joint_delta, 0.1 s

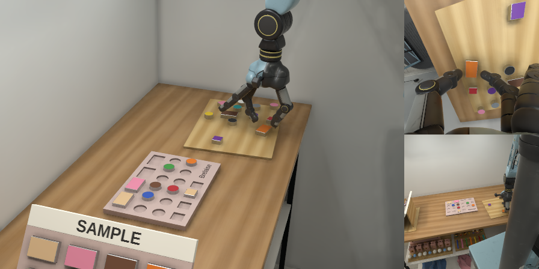R joints 29 35 2 128 -4 18 3, 507 -227 57, 0 0 -100, 90 -44 0, 39, tips 0 -32 176, 30 122 159, 0 30 179, -30 124 157. Torso joints 533. Camera 583 1146 694, 7 -89 -46, -100 -9 3

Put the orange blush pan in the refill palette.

R499504499499500497501501t500500500i500504496m500500500r500500500
